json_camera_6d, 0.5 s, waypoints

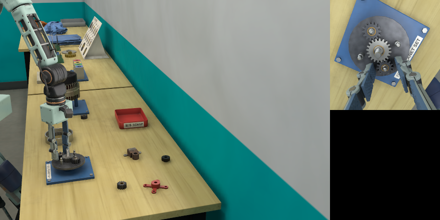R -370 146 1430, -1 94 34, -53 28 -80, 41. Base. Camera 1486, 1 -94 -35
{"arm": {"position": [-0.370, 0.146, 1.430], "rotation": [0.847, 0.185, -0.498, -0.532, 0.284, -0.798], "gripper": 0.041}, "base": [0.000, 0.000, 0.000]}

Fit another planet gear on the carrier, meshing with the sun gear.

{"arm": {"position": [-0.335, 0.100, 1.391], "rotation": [0.910, 0.142, -0.389, -0.414, 0.308, -0.857], "gripper": 0.046}, "base": [0.000, 0.000, 0.000]}
